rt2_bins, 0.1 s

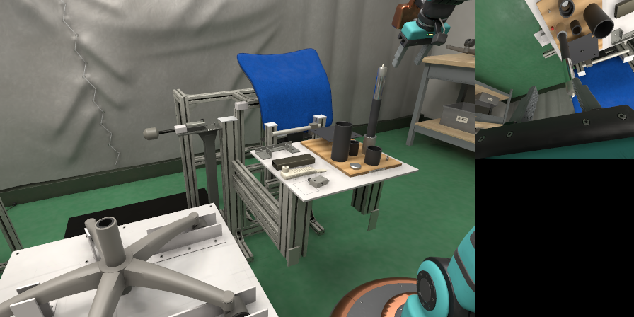R 504 -226 352, 49 -19 -85, 25 97 -7, 61. Base. Camera -173 577 471, 85 -30 -43, -35 -94 -3

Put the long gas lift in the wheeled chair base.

0 132 133 121 127 114 123 114 128 128 128
